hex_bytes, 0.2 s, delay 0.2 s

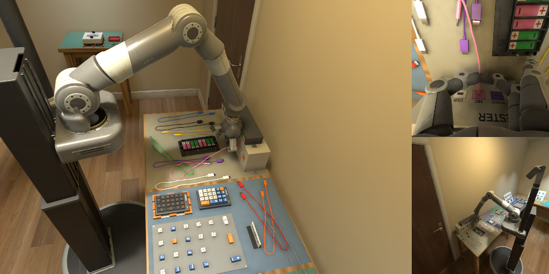R 172 857 863, 4 100 -1, -20 1 98, 0, tips 0 -12 158, 30 102 174, 0 8 161, -30 96 176. Base. Camera 1716, 4 68 73, 100 -7 0

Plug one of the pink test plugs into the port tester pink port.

7F37FD805800800800FFF80080D7FA8008008008007ED7F48007F3803800800800
